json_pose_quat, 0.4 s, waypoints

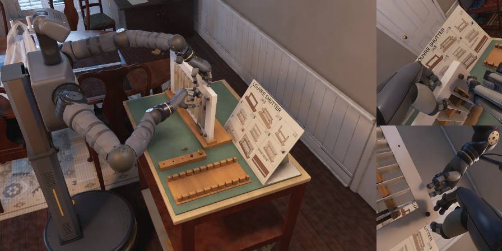R 581 -250 287, 91 -14 -38, 40 49 77, 23, tips 15 28 125, 24 66 126, 6 66 126, -10 40 66, -21 39 59. L 638 -184 319, 4 -2 -100, -89 46 -5, 19, tips 15 -23 124, 15 -71 126, 6 -43 74, -10 -40 66, -22 -39 59. Base. Camera 47 -1435 1191, 30 72 -63, 92 -39 -1
{"right": {"position": [0.581, -0.250, 0.287], "rotation": [0.506, 0.448, 0.700, 0.228], "gripper": 0.023, "thumb": [0.015, 0.028, 0.125], "index": [0.024, 0.066, 0.126], "middle": [0.006, 0.066, 0.126], "ring": [-0.010, 0.040, 0.066], "little": [-0.021, 0.039, 0.059]}, "left": {"position": [0.638, -0.184, 0.319], "rotation": [0.012, -0.520, 0.854, -0.019], "gripper": 0.019, "thumb": [0.015, -0.023, 0.124], "index": [0.015, -0.071, 0.126], "middle": [0.006, -0.043, 0.074], "ring": [-0.010, -0.040, 0.066], "little": [-0.022, -0.039, 0.059]}, "base": [0.000, 0.000, 0.000]}

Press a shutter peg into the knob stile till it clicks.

{"right": {"position": [0.587, -0.253, 0.284], "rotation": [0.504, 0.450, 0.701, 0.227]}, "left": {"position": [0.640, -0.188, 0.298], "rotation": [0.001, -0.518, 0.855, 0.000], "gripper": 0.047, "thumb": [0.014, 0.000, 0.126], "index": [0.014, -0.096, 0.126], "little": [-0.021, -0.039, 0.059]}}
